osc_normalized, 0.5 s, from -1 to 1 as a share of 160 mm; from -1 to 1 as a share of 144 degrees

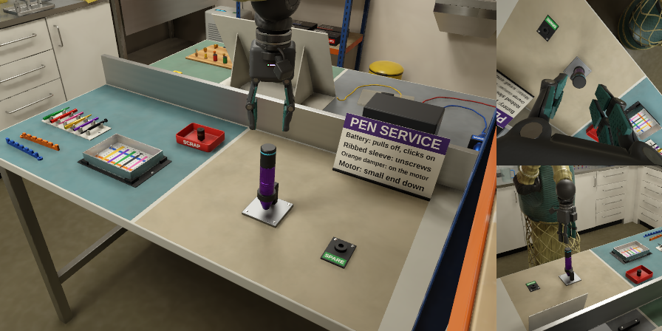R 834 -259 248, -1 0 -100, -48 88 1, 52. Base. Camera 193 -623 632, 69 45 -56, 55 -84 1

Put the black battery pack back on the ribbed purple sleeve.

[-0.001, 0.000, 0.029, 0.000, 0.000, 0.000, 0.07, 0.000, 0.000, 0.000]
